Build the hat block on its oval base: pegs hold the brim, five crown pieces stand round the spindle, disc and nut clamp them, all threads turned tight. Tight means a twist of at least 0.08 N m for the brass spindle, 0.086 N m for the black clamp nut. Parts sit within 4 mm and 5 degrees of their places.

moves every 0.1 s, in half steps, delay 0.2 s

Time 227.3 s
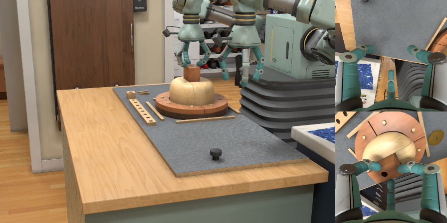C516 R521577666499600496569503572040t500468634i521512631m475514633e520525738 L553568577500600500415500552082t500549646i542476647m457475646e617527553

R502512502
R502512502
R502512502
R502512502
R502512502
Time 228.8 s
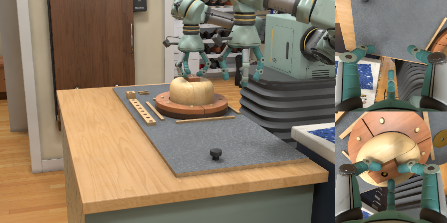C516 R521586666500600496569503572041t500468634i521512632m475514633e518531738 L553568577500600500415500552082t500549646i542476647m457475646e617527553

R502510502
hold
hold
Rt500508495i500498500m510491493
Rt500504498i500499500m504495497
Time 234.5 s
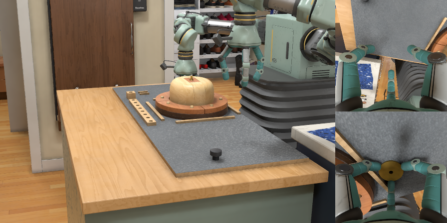C516 R517615710500600501569500572049t500468633i528516634m472516634e523550780 L553568577500600500415500552082t500549646i542476647m457475646e617527553

R502500502t500500502i494497498m505497498
R502502502
Rt500503499i495498498m505497498
hold
hold
Rt500503499
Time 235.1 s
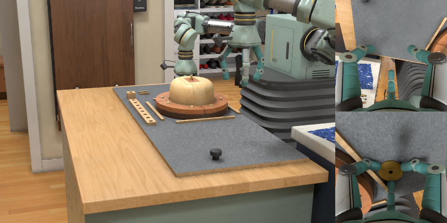C516 R517615711500600501569500573047t500468634i527515633m473515633e523550780 L553568577500600500415500552082t500549646i542476647m457475646e617527553

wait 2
R502484502
R502468500
R502436496
R503410488
R503384468t500504498i495497498m506497498
R505374446m507497497
R508378418
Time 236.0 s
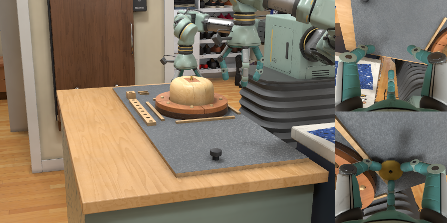C516 R517607710500600500569500573047t500468634i527515633m473515633e523545780 L553568578500600500415500552082t500549646i542476647m457475646e617527553

R510392397
R512412379m506496497
R512432366t500505497
R512452361
R512472361
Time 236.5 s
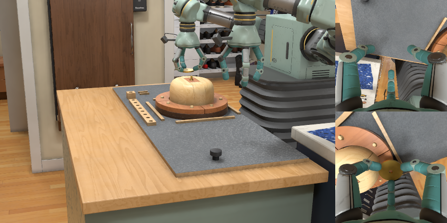C516 R519583691500600501569500573047t500468634i527515633m473516633e520528758 L553568577500600500415500552082t500549646i542476647m457475646e617527553

R513490377
R510506401
R506520436
R503528466
R503522488
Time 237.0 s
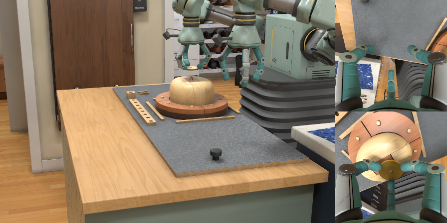C516 R521579666500600501569499573047t500468634i527515633m473516633e520526736 L553569577500600500415500552082t500549646i542476647m457475646e617527553

hold
hold
hold
hold
hold
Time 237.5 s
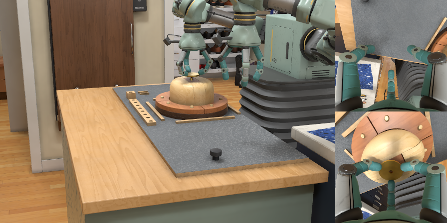C516 R521583662500600501569500573047t500468634i527515633m473516633e519528732 L553568577500600500415500552082t500549646i542476647m457475646e617527553

R502498504
R502502504
R502508504
R502512504
R502514504
R502496502
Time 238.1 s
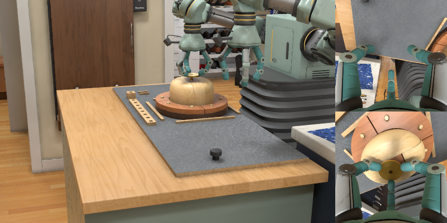C516 R522584662500600501569500573047t500468633i527515633m473516633e519529732 L553568577500600500415500552082t500549646i542476647m457475646e617527553

hold
hold
hold
Ri495496498m505495498
hold
